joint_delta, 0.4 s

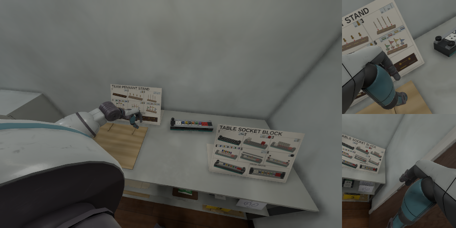R joints -56 51 130 138 117 -101 15, 150 -498 588, 0 0 -100, 100 0 0, 119, tips 21 -14 152, 30 130 154, 6 130 154. L joints -27 52 30 121 47 -54 34, 443 545 105, 8 -16 -98, -95 -32 -2, 20, tips 22 -30 153, 22 -87 154, 9 -55 92. Torso joints 547. Base. Head 34 44. Camera 124 46 730, 59 40 -70, 56 -83 0

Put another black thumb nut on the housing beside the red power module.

Rt500500500i500500500m500500500 L419417622507449458522499t500501500i500500500m500500500 B500500500
